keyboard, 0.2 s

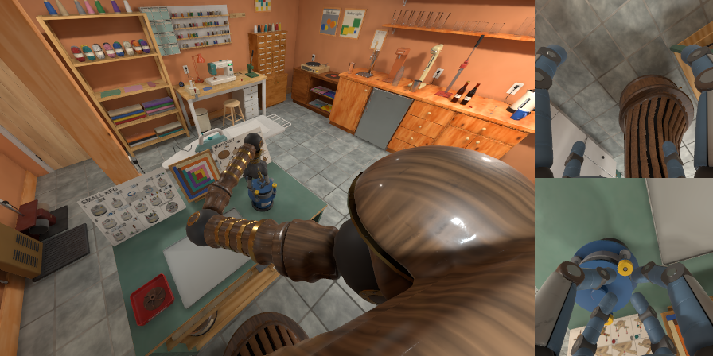R -60 738 664, 0 100 0, -91 0 41, 37, tips 0 -29 179, 28 0 179, 0 28 179, -28 0 179. L -463 926 -398, 0 100 0, -76 0 65, 195, tips 0 110 179, 110 0 179, 0 -110 179, -110 0 179. Base. Head -36 46. Camera 1792, 0 72 70, 100 0 0

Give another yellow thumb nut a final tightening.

R> f14 s8 q22
